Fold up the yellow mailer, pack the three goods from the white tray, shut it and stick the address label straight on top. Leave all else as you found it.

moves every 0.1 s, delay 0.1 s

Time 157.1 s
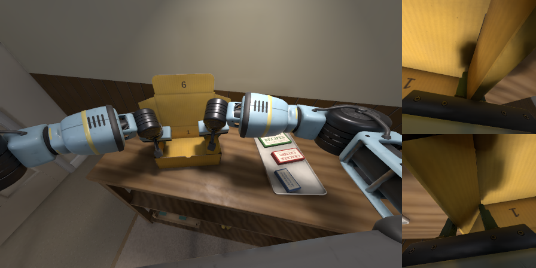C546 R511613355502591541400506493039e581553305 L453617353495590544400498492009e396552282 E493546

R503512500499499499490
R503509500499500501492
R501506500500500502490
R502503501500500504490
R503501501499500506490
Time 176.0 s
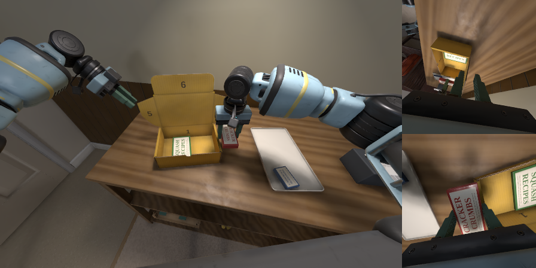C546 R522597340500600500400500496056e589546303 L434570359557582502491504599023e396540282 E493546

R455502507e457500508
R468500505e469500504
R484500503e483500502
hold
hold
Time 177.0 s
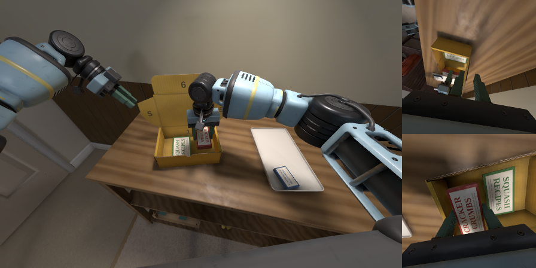C546 R501604343500600500400500491056e568550307 L434570359557582502491504599023e396540282 E493546

R500534500e498515498
R500519500500500500510e499506499
R500508500
hold
hold
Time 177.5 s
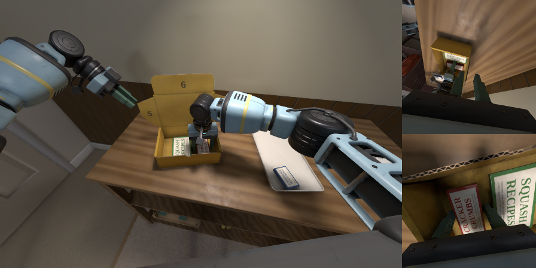C546 R501620343500600500400500491066e567557306 L434570359557582502491504599023e396540282 E493546

hold
hold
R500487500
R501473499
R502458498
R504449497
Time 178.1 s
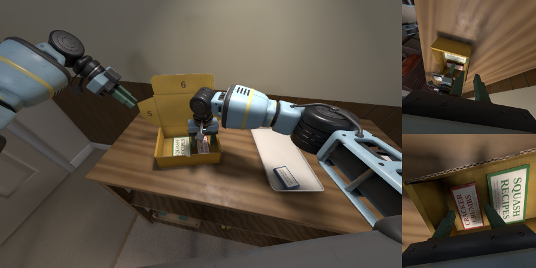C546 R501612343500600500400500491066e568554307 L434570359557582502491504599023e396540282 E493546

R512446494e515471500
R523453490500499500500
R537469485
R549485481499498500500
R554495479499497500500
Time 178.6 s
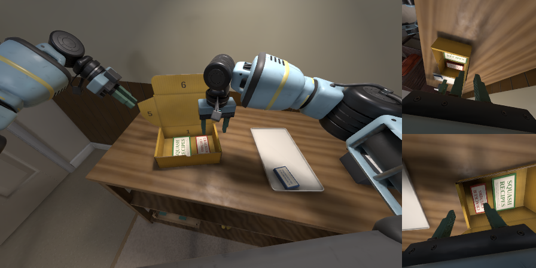C546 R514589338500600501401500489066e580542306 L434571359557582502491504599023e396540282 E493546

R554500479499497500497e554500479
R554504477499497500500e552501475
R554507476e550503471
R551510474500498499500
R550514472499497499500
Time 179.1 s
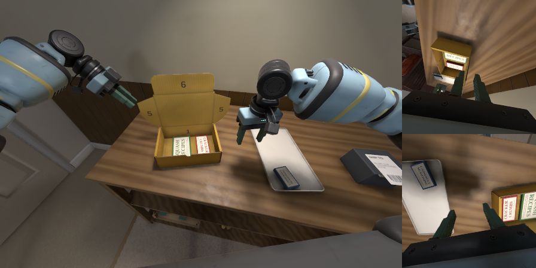C546 R546590323500600501401500484063e614544289 L434570359557582502491504599023e396540282 E493546

R547517471499497500500
R546520470500497500500
R545524471500497500500
R542526475499498500500
R534524481499498500500
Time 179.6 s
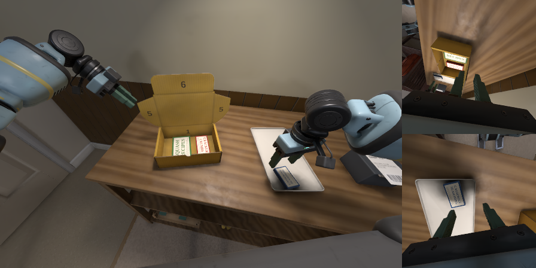C546 R570601308499600500402500479063e634547265 L434570359557582502491504599023e396540282 E493546

R524519488
R512511494
hold
hold
hold
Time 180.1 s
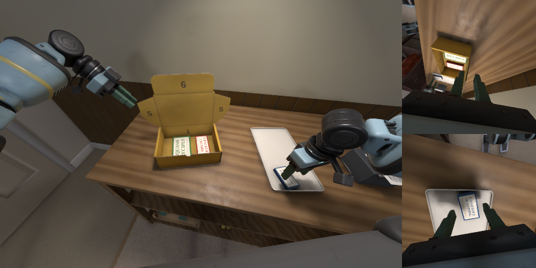C546 R577607304500600500403500477063e638548258 L434570359557582502491504599023e396540282 E493546

R501515504500501500500
R501529506500502500500
R501530505500502500500e497505505
R500523502
R500512500
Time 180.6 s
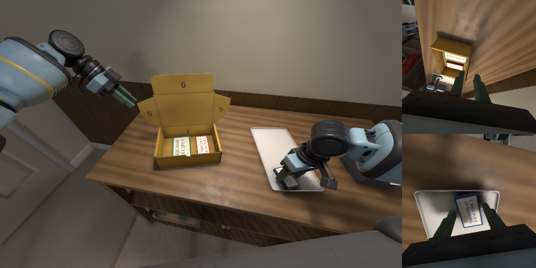C546 R577618306500600500402500480063e637550260 L434570359557582502491504599023e396540282 E493546

hold
R500501500
R500501500500500500497
hold
R500501500500500500497
